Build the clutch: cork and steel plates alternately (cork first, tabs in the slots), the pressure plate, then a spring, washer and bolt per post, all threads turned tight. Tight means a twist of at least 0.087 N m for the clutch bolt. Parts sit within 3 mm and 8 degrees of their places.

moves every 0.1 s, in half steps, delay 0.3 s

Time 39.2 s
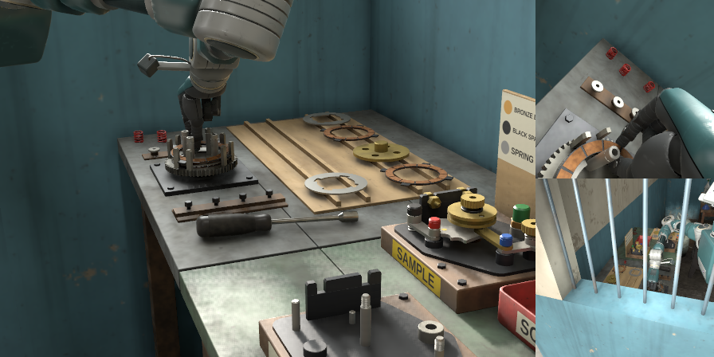C519 R465588567496599511469489594002t516534624i516557625m506545563r490543556l478542551e492521463

Rt500499500
Rt500499500i500502500
Rt501498500i500502500
Rt500494500i499507500m500500502r500499501l500499501
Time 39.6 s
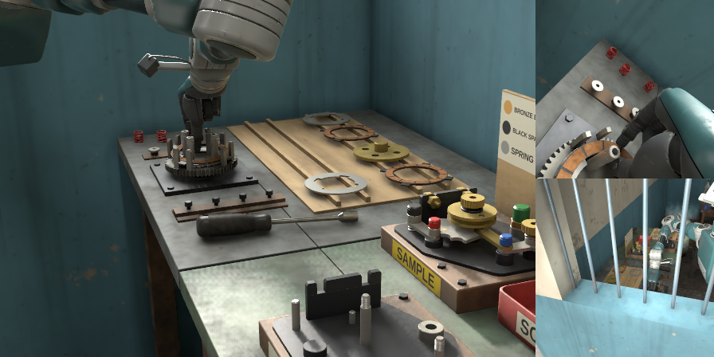C519 R465588567496599511469489594004t515533624i516558625m506545563r490543556l478542551e492521463

Rt500492500i499510500m500501504r500499502l500500503
Rm500499505r500498506l500499504
Rm500498507r500499504l501497504
Ri500502500m500499504r500497504l501498505
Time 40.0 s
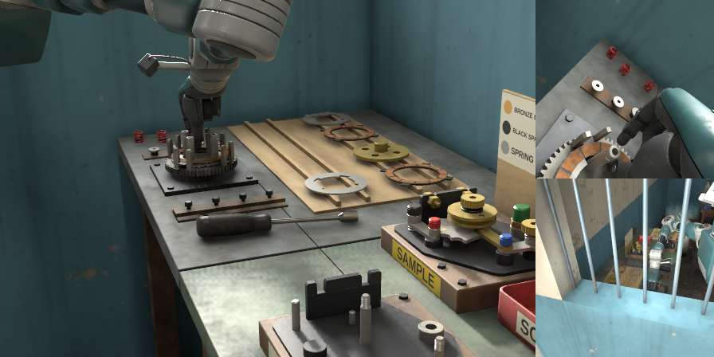C519 R465588567496599511469489594013t515527624i515565625m507545564r490542557l478541552e492521463

Rm500501503r500498503
Rm500500502r500499503
Rm500500502r500500502l501500502
R497496503r500500502
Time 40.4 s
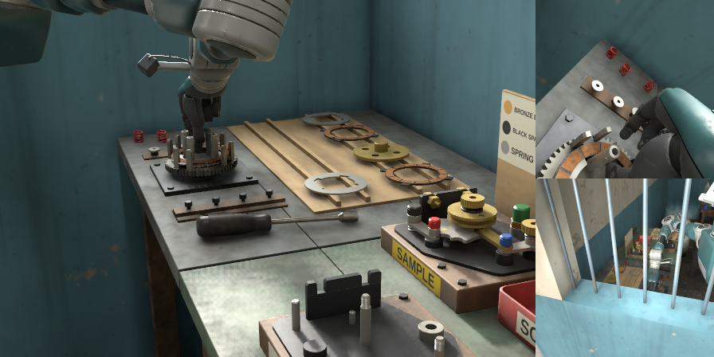C519 R465588567496599511469489594018t515524624i515570625m507544570r490539562l478539558e492521463

R497478503m500500502r500501502
R497456503
R501432504
R508420512
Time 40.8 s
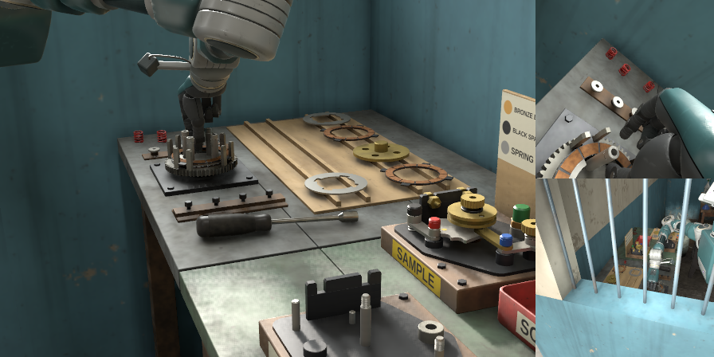C519 R465587568496599511469489594018t515524624i515570625m507544572r490539565l479539560e492520463

R530446540e520476528
R553480565e533488561
R566502580497502500500
R568506582
